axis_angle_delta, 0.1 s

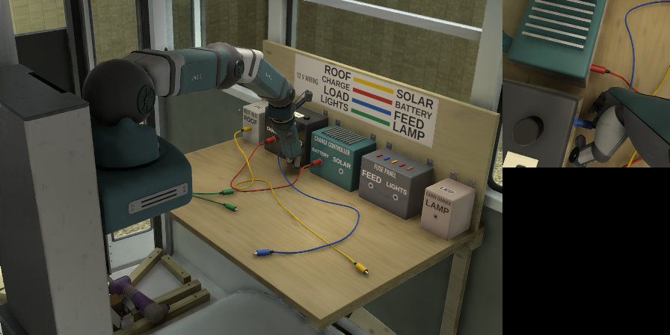R 756 312 43, 48 62 -62, -19 -62 -76, 30, tips 16 16 107, 16 78 107, 7 43 74. Base. Camera -417 -890 806, 58 68 -44, 76 -65 1

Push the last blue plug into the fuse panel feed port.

position: -0.3 -1.7 1.8; rotation: -0.75 -0.67 -0.04 0.5; gripper: 2.9; thumb: 0.0 0.0 0.0; index: 0.0 0.0 0.0; middle: 0.0 0.1 0.0
base: 0.0 0.0 0.0
